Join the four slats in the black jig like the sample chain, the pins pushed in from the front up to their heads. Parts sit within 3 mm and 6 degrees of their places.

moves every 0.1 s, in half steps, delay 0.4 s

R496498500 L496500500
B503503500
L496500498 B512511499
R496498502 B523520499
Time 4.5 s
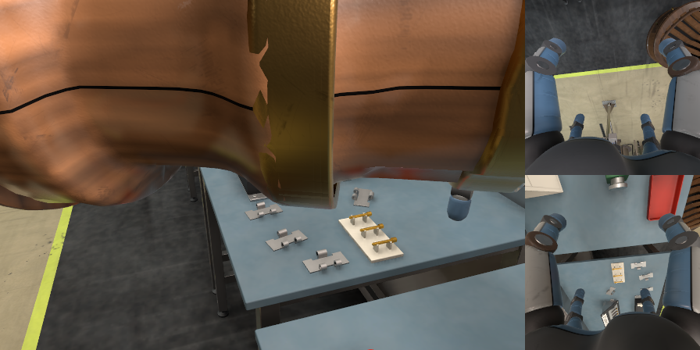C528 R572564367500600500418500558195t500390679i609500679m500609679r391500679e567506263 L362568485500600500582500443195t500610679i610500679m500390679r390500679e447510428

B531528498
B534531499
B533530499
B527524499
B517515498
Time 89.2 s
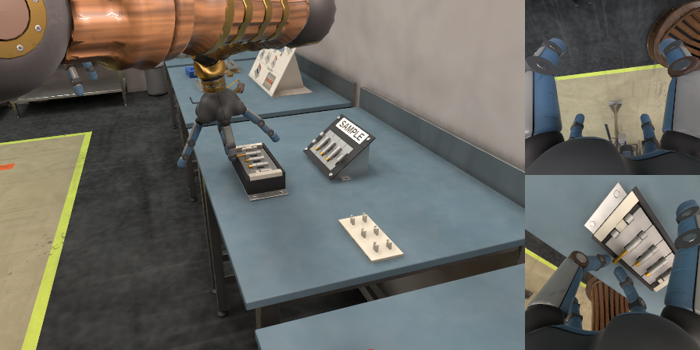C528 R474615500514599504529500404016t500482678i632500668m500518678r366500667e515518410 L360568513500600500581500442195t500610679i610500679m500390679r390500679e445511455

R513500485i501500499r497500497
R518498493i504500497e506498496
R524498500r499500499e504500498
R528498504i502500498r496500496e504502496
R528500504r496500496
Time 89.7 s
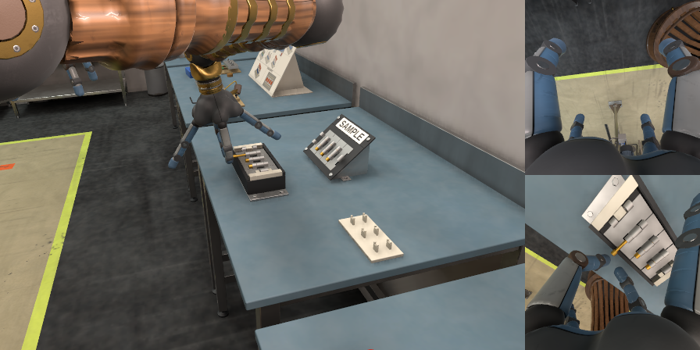C528 R473616496514599504529500404017t500481678i643500660m500518678r355500658e518518408 L360568513500600500581500442195t500610679i610500679m500390679r390500679e445511455

R524496504
R516500501r496500496
R508496501r497500497
hold
R498496496
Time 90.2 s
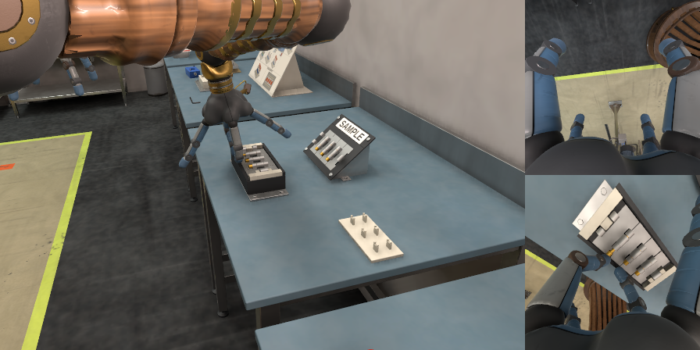C528 R480616497513599504529500404017t500481678i646500657m500518678r357500660e520517406 L360568513500600500581500442195t500610679i610500679m500390679r390500679e445510455

R491496493t500500501
R489496493r497500497
hold
hold
Rr497500497
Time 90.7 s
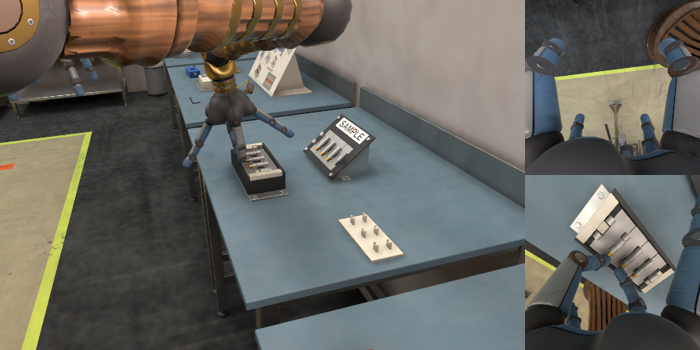C528 R480615497513599504529500404017t500481679i646500657m500518678r358500661e520517406 L360568513500600500581500442195t500610679i610500679m500390679r390500679e445510455

hold
R500490498r497500497
R500476498r497500497
R498454496500500502500r497500497
R493434492498500506500r497500497e508468497
R489418493497500508500t500495499m500506500e508460495
R485408491497500510500t500489499m500511500e506466498 Le500504500
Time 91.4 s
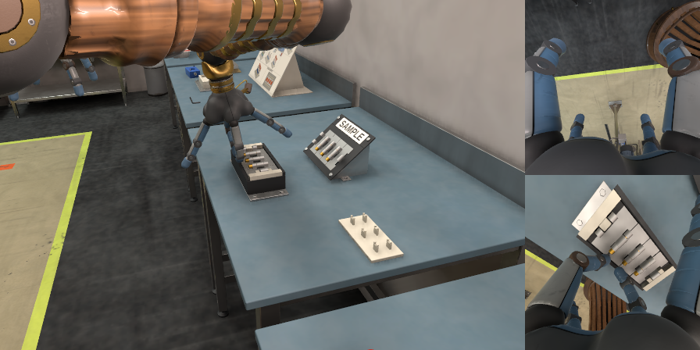C528 R479614497513599504529500404017t500482679i646500657m500518678r360500663e520516406 L360568513500600500581500442195t500610679i610500679m500390679r390500679e445510455

R483412491495500512500t500484500m500516501e506472498
R483428491495500512500t500484501m500517501e502480498
R490442495497500510500t500489500e498480502
R492462495496500506500e496492502
R496476496
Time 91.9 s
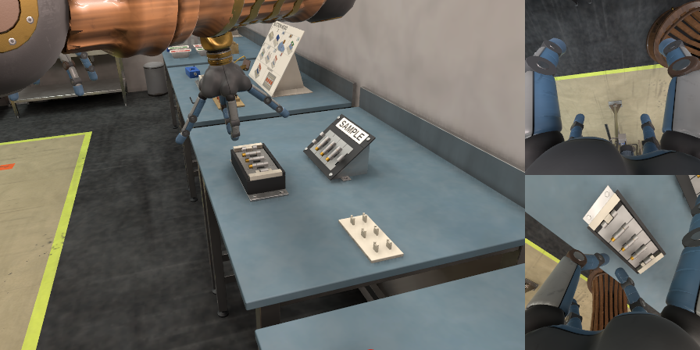C528 R477596496508600503529501404027t500477678i646500657m500523678r363500665e523507405 L360568513500600500581500442195t500610679i610500679m500390679r390500679e445510455

R498490496
hold
hold
hold
hold
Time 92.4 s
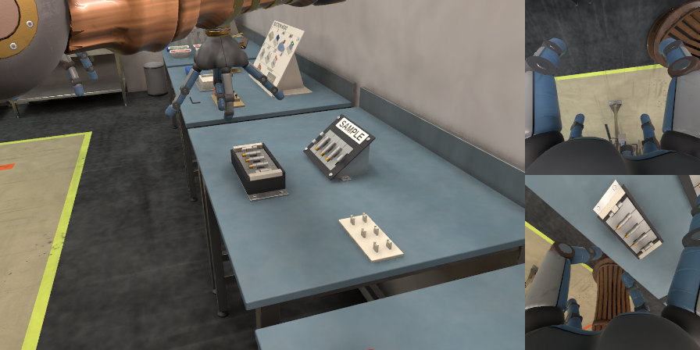C528 R474583495501600500529500404060t500460679i646500657m500540679r363500665e524502404 L360568513500600500581500442195t500610679i610500679m500390679r390500679e445511455

hold
hold
hold
hold
hold
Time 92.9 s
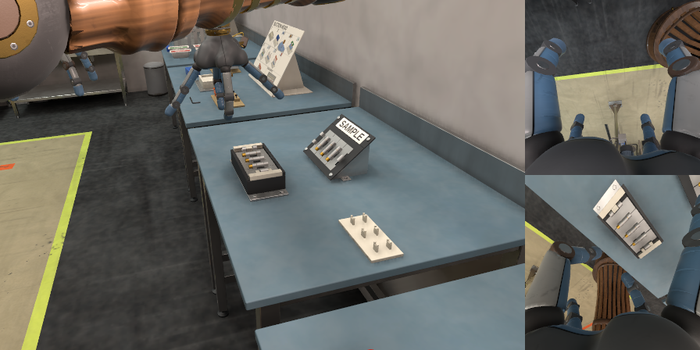C528 R474583495501600500529500404060t500460679i646500657m500540679r363500665e524502404 L360568513500600500581500442195t500610679i610500679m500390679r390500679e445511455

hold
hold
hold
hold
hold
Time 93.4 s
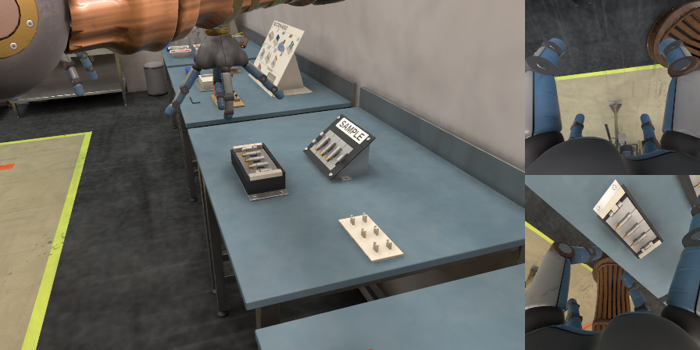C528 R474583495501600500529500404060t500460679i646500657m500540679r363500665e524502404 L360568513500600500581500442195t500610679i610500679m500390679r390500679e445511455

done
